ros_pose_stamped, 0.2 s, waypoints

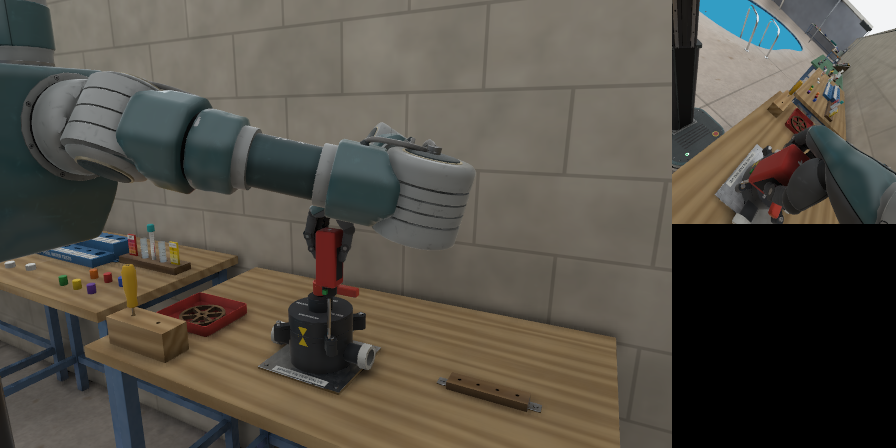R 442 -208 275, 0 0 -100, -15 99 0, 36, tips 22 21 124, 19 72 125, 3 71 125, -13 65 122, -28 68 109. Base. Camera -272 -641 538, 84 49 -24, 50 -86 -1
pose: {position: {x: 0.4421, y: -0.2085, z: 0.2754}, orientation: {x: 0.076, y: -0.997, z: 0.001, w: 0.001}}
gripper: {position: 0.0359}
thumb: {thumb_x: 0.0222, thumb_y: 0.0205, thumb_z: 0.1242}
index: {index_x: 0.0194, index_y: 0.0719, index_z: 0.1251}
middle: {middle_x: 0.0027, middle_y: 0.0709, middle_z: 0.1249}
ring: {ring_x: -0.0131, ring_y: 0.0654, ring_z: 0.1216}
little: {little_x: -0.0280, little_y: 0.0678, little_z: 0.1092}
base: {forward: 0.0000, left: 0.0000, turn_left: 0.000}

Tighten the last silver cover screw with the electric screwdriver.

pose: {position: {x: 0.4430, y: -0.2084, z: 0.2748}, orientation: {x: 0.075, y: -0.997, z: 0.001, w: 0.001}}
gripper: {position: 0.0212}
thumb: {thumb_x: 0.0188, thumb_y: 0.0402, thumb_z: 0.1192}
index: {index_x: 0.0197, index_y: 0.0588, index_z: 0.1221}
middle: {middle_x: 0.0030, middle_y: 0.0644, middle_z: 0.1224}
ring: {ring_x: -0.0126, ring_y: 0.0657, ring_z: 0.1216}
little: {little_x: -0.0279, little_y: 0.0677, little_z: 0.1092}
base: {forward: 0.0001, left: -0.0001, turn_left: 0.000}
